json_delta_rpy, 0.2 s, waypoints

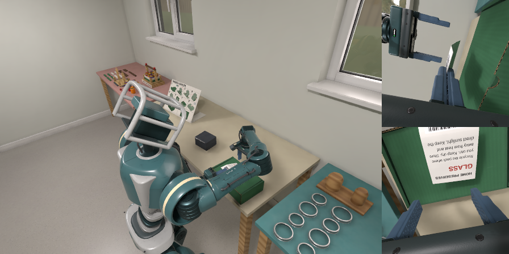R 542 -43 966, -1 0 -100, 4 100 0, 80. L 421 -7 944, 99 -12 5, 4 -1 -100, 0. Base. Camera -177 -657 1829, 44 71 -55, 82 -57 -8

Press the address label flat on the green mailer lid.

{"right": {"position": {"x": -0.2, "y": 0.3, "z": 0.3}}, "left": {"position": {"x": 18.6, "y": -32.7, "z": -6.2}, "rotation": {"roll": 0.3, "pitch": 2.5, "yaw": 4.3}}, "base": {"forward": 0.1, "left": 0.0, "turn_left": 0.0}}
